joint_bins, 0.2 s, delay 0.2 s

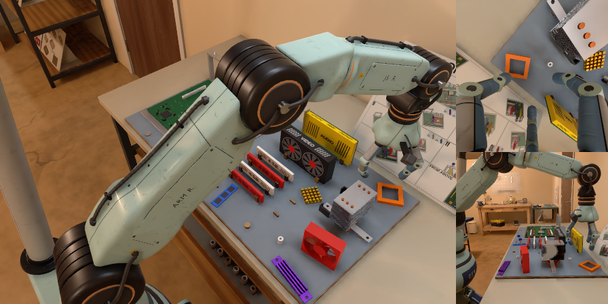R joints 12 35 66 3 69 -119, 581 -117 99, 0 1 -100, -28 96 1, 77, tips 0 -47 146, 40 23 147, -40 23 147. Torso joints 208. Base. Camera -29 -344 726, 42 56 -71, 78 -63 -4

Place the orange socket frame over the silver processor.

130 134 126 129 124 113 140 128 128 128 128 128 128 128 128 128 128 128 128 128
